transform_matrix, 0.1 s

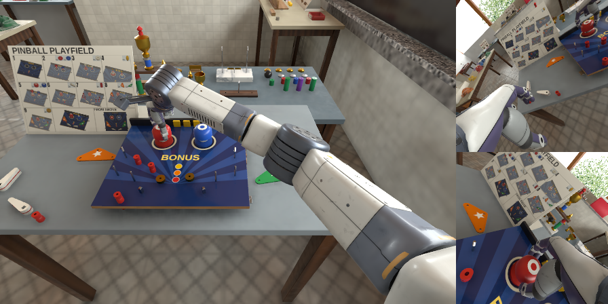R 717 65 895, 1 2 -100, 95 30 1, 56, tips 15 11 124, 24 81 126, 6 82 126, -10 43 56, -22 42 51. L 408 451 1006, 0 0 -100, -100 -3 0, 74, tips 15 -2 125, 23 -89 125, 6 -93 126, -10 -40 66, -22 -39 59. Base. Head -13 44. Camera 130 -18 1334, 70 -16 -70, -22 -98 0
right matrix: -0.297 0.955 0.008 0.717 0.955 0.297 0.020 0.065 0.016 0.013 -1.000 0.895; gripper: 0.056; thumb: 0.015 0.011 0.124; index: 0.024 0.081 0.126; middle: 0.006 0.082 0.126; ring: -0.010 0.043 0.056; little: -0.022 0.042 0.051
left matrix: 0.034 -0.999 -0.004 0.408 -0.999 -0.034 -0.004 0.451 0.004 0.004 -1.000 1.006; gripper: 0.074; thumb: 0.015 -0.002 0.125; index: 0.023 -0.089 0.125; middle: 0.006 -0.093 0.126; ring: -0.010 -0.040 0.066; little: -0.022 -0.039 0.059
base: 0.000 0.000 0.000
head: -0.221 0.769

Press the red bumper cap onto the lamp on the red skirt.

right matrix: -0.296 0.955 0.005 0.718 0.955 0.296 0.019 0.065 0.016 0.010 -1.000 0.902; gripper: 0.071; thumb: 0.015 0.003 0.125; index: 0.024 0.089 0.126; middle: 0.006 0.090 0.126; ring: -0.010 0.041 0.060; little: -0.022 0.040 0.054
left matrix: 0.256 -0.967 -0.002 0.458 -0.967 -0.256 -0.001 0.464 0.000 0.003 -1.000 1.006; gripper: 0.054; thumb: 0.015 -0.013 0.125; index: 0.023 -0.077 0.126; middle: 0.006 -0.080 0.126; little: -0.021 -0.039 0.060
